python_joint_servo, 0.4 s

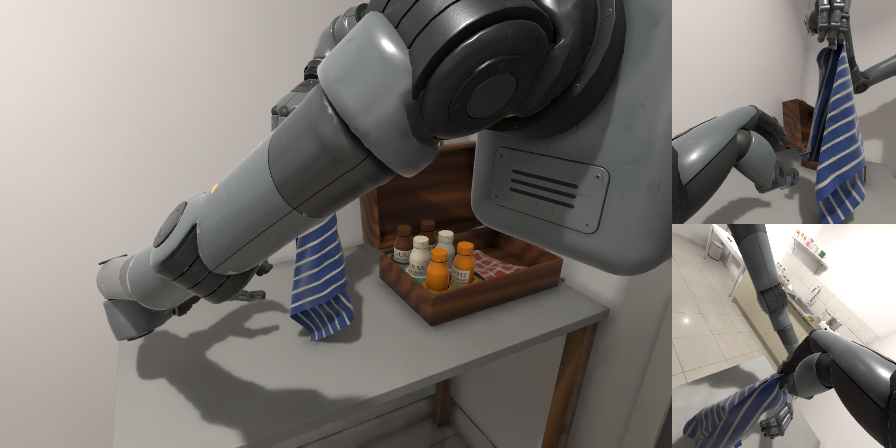R joints 57 22 -41 102 90 -79 -33, 460 135 357, -6 16 -99, -32 93 17, 0, tips 12 46 122, 23 47 124, 6 54 127, -13 48 120. L joints 34 35 -25 34 140 -93 -72, 524 205 129, -31 -85 -43, -59 53 -61, 36, tips 16 -20 123, 26 -73 124, 6 -73 124, -15 -73 121. Torso joints 785. Camera -134 461 537, 77 -50 -40, -56 -83 -3
right.servo_j([0.996, 0.384, -0.718, 1.772, 1.565, -1.385, -0.580])
right.gripper.move(0.000)
right.move_thumb(0.012, 0.046, 0.122)
right.move_index(0.023, 0.047, 0.124)
right.move_middle(0.006, 0.054, 0.127)
right.move_ring(-0.013, 0.048, 0.120)
left.servo_j([0.600, 0.608, -0.441, 0.595, 2.438, -1.631, -1.256])
left.gripper.move(0.036)
left.move_thumb(0.016, -0.020, 0.123)
left.move_index(0.026, -0.073, 0.124)
left.move_middle(0.006, -0.073, 0.124)
left.move_ring(-0.015, -0.073, 0.121)
torso.move(0.785)

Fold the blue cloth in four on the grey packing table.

right.servo_j([1.034, 0.338, -0.718, 1.664, 1.662, -1.473, -0.758])
right.move_thumb(0.023, 0.083, 0.100)
right.move_index(0.022, 0.024, 0.111)
right.move_middle(0.006, 0.036, 0.117)
right.move_ring(-0.012, 0.048, 0.120)
left.servo_j([0.612, 0.588, -0.430, 0.568, 2.435, -1.668, -1.284])
left.gripper.move(0.037)
